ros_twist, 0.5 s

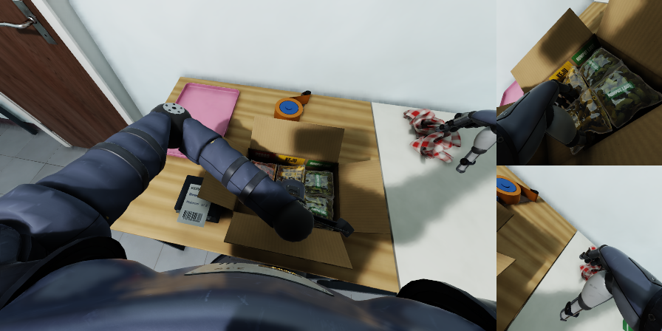R 450 -449 218, 0 0 -100, 100 0 0, 96, tips 15 -12 123, 21 106 124, 4 106 125, -13 107 122, -28 104 102. L 318 -90 56, 0 0 -100, -99 14 0, 64, tips 16 -7 124, 21 -86 126, 4 -87 125, -13 -82 122, -27 -83 109. Base. Head 7 60. Camera 116 8 607, 49 6 -87, 12 -99 0

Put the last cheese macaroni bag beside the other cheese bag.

right_twist: {linear: {x: 0.000, y: 0.000, z: 0.000}, angular: {x: 0.00, y: 0.00, z: 0.00}}
right_gripper: {position: 0.096}
right_thumb: {thumb_x: 0.000, thumb_y: 0.000, thumb_z: 0.000}
right_index: {index_x: 0.000, index_y: 0.000, index_z: 0.000}
right_middle: {middle_x: 0.000, middle_y: 0.000, middle_z: 0.000}
right_ring: {ring_x: 0.000, ring_y: 0.000, ring_z: 0.000}
right_little: {little_x: 0.000, little_y: 0.000, little_z: 0.000}
left_twist: {linear: {x: 0.001, y: 0.001, z: -0.030}, angular: {x: 0.00, y: 0.00, z: 0.00}}
left_gripper: {position: 0.062}
left_thumb: {thumb_x: 0.000, thumb_y: 0.000, thumb_z: 0.000}
left_index: {index_x: 0.000, index_y: 0.000, index_z: 0.000}
left_middle: {middle_x: 0.000, middle_y: 0.000, middle_z: 0.000}
left_ring: {ring_x: 0.000, ring_y: 0.000, ring_z: 0.000}
left_little: {little_x: 0.000, little_y: 0.000, little_z: 0.000}
cmd_vel: {linear: {x: 0.000, y: 0.000}, angular: {z: 0.000}}
head: {pan: 0.00, tilt: 0.00}
